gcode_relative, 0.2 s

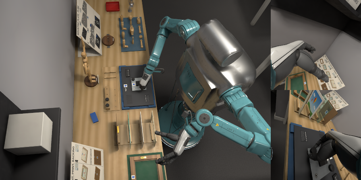R 310 -217 55, -1 -1 -100, 86 52 -1, 15, tips 17 26 124, 15 67 125, 6 45 69. L 510 310 609, 79 -37 -49, -37 -92 11, 96, tips 15 12 123, 21 -106 124, 4 -106 125. Base. Camera 705 472 1591, -19 -40 -90, -92 38 3

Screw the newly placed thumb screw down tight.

T1 G91 G1 X0.0 Y0.0 Z0.0 A0.0 B0.0 C0.0 S14.8
T1 M100 (thumb) -10.2 2.5 0.0
T1 M100 (index) 10.2 -2.8 0.0
